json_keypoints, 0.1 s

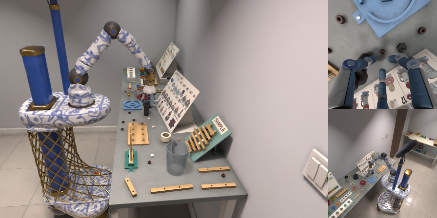R 488 75 55, 0 0 -100, 90 44 0, 33, tips 0 -24 146, 22 12 146, -21 12 147. Base. Camera 384 -1266 701, 14 88 -45, 99 -13 5
{"arm": {"points": [487.6, 75.4, 175.0, 463.7, 63.5, 55.0, 511.4, 86.6, 55.0], "thumb": [0.0, -24.0, 146.4], "index": [21.6, 12.3, 146.2], "middle": [-21.3, 12.4, 146.7]}, "base": [0.0, 0.0, 0.000]}

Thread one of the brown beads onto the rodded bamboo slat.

{"arm": {"points": [480.6, 79.6, 156.6, 461.4, 70.0, 36.6, 499.7, 88.6, 36.6], "thumb": [0.0, -21.6, 145.0], "index": [18.6, 10.3, 145.1], "middle": [-16.6, 9.6, 144.7]}, "base": [0.0, 0.1, 0.000]}
